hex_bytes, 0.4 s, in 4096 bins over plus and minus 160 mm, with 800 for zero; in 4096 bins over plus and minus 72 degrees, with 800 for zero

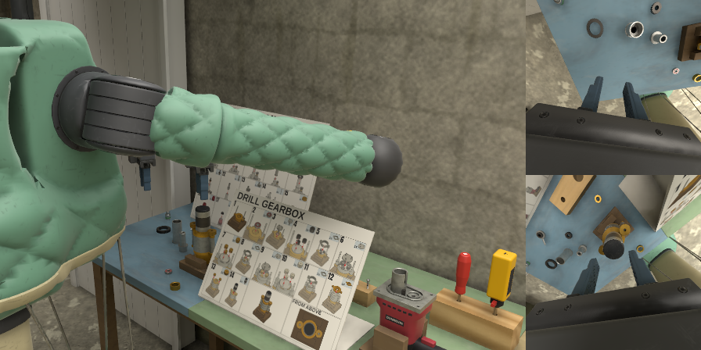R -163 523 1409, 0 100 0, 29 0 -96, 50. L -358 565 1582, 0 100 0, 41 0 -91, 34. Base. Camera 762, 0 32 95, 100 -1 0

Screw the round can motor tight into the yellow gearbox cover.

7FE8046EA8008008008CC800800800800800800B0E800800800
